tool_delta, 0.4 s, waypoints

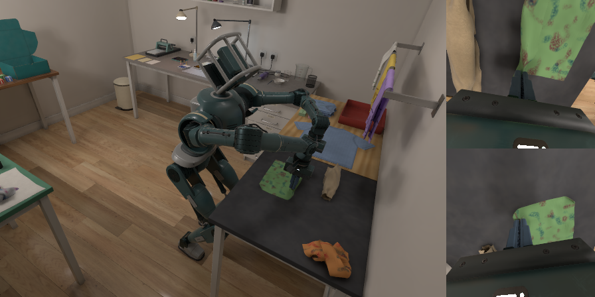R 352 750 837, -5 100 -1, -86 -4 51, 2. L 465 750 1033, -8 100 -5, -86 -4 51, 3. Base. Camera 1592, 4 57 82, 100 -6 0

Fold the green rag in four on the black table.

R501537501492501500498 L499538501493500499502 B500500500
